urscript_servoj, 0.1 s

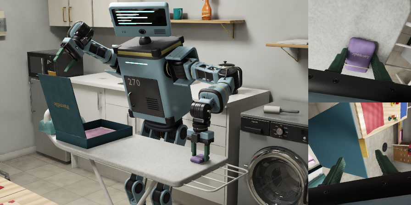R joints 131 6 -91 69 -107 79 -25, 636 5 1278, 70 1 -71, 71 0 70, 70. L joints 81 83 -83 80 90 -73 -3, 385 629 897, -1 0 -100, -1 100 0, 54. Torso joints 482. Base. Camera 1825 1673 1516, -72 -66 -21, -67 74 -1
servoj([2.2811, 0.1057, -1.5947, 1.2046, -1.8681, 1.3828, -0.4439]) # right
rq_move(92) # right
servoj([1.4215, 1.4566, -1.4500, 1.3957, 1.5735, -1.2698, -0.0491]) # left
rq_move(130) # left
set_torso([0.482])
set_base([0.000, 0.000, 0.0000])

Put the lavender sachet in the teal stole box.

servoj([2.2812, 0.1065, -1.5945, 1.2060, -1.8680, 1.3830, -0.4433]) # right
servoj([1.4344, 1.4670, -1.4367, 1.4193, 1.5678, -1.2959, -0.0350]) # left
rq_move(148) # left
set_base([0.000, 0.000, 0.0001])
